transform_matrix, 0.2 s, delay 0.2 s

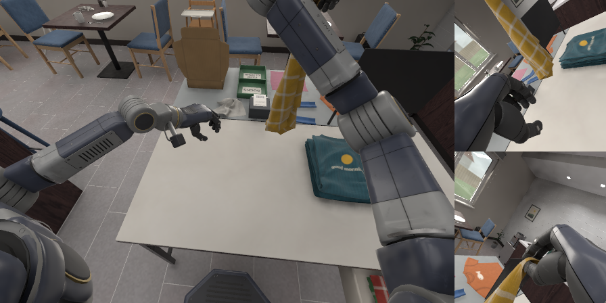R 708 -160 1432, 55 -40 -73, 51 -53 68, 0, tips 16 45 122, 22 57 125, 4 54 124, -13 51 121, -28 53 109. L 526 100 1137, 21 -23 -95, -65 69 -31, 30, tips 15 -24 124, 22 -69 125, 4 -69 125, -12 -70 121, -28 -72 110. Base. Head 5 52. Camera 110 8 1584, 61 5 -79, 9 -100 0
right matrix: 0.661 0.508 0.553 0.708 0.745 -0.534 -0.400 -0.160 0.092 0.676 -0.731 1.432; gripper: 0.000; thumb: 0.016 0.045 0.122; index: 0.022 0.057 0.125; middle: 0.004 0.054 0.124; ring: -0.013 0.051 0.121; little: -0.028 0.053 0.109
left matrix: -0.728 -0.652 0.212 0.526 -0.685 0.692 -0.228 0.100 0.002 -0.312 -0.950 1.137; gripper: 0.030; thumb: 0.015 -0.024 0.124; index: 0.022 -0.069 0.125; middle: 0.004 -0.069 0.125; ring: -0.012 -0.070 0.121; little: -0.028 -0.072 0.110
base: 0.000 0.000 0.000
head: 0.087 0.907

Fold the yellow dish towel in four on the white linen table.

right matrix: 0.619 0.567 0.544 0.704 0.781 -0.370 -0.503 -0.152 -0.084 0.736 -0.672 1.432; thumb: 0.018 0.058 0.116; index: 0.020 0.046 0.121; middle: 0.004 0.050 0.122; little: -0.027 0.054 0.109
left matrix: -0.728 -0.652 0.212 0.526 -0.685 0.692 -0.228 0.100 0.002 -0.311 -0.950 1.137; little: -0.028 -0.073 0.109
